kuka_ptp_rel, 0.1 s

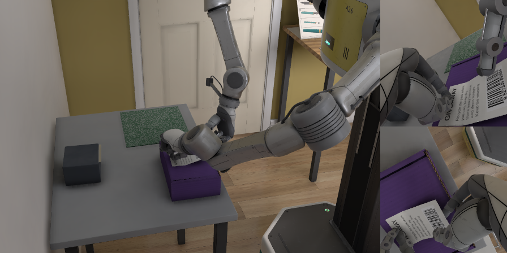R joints 105 18 -134 113 34 -34 -52, 574 59 109, 77 39 -50, -47 -19 -86, 8, tips 17 38 134, 17 77 135, 7 48 72, -11 44 66. L joints 64 47 -98 85 12 9 61, 670 57 81, 13 -32 -94, -38 86 -35, 0, tips 19 -48 129, 19 -58 135, 7 -48 68, -11 -46 60. Torso joints 757. Base. Camera 870 1215 898, -18 -84 -52, -98 22 0

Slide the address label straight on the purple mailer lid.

R: PTP_REL {A1 0.14, A2 0.23, A3 0.16, A4 0.96, A5 -0.33, A6 -0.67, A7 0.42}
R: GRIP(16.6)
R: SET_middle({middle_x 0.0, middle_y -0.4, middle_z 2.2})
R: SET_ring({ring_x -0.4, ring_y 0.2, ring_z 1.1})
L: PTP_REL {A1 -0.04, A2 -0.10, A3 0.01, A4 -0.11, A5 0.01, A6 0.00, A7 -0.03}
L: GRIP(0.1)
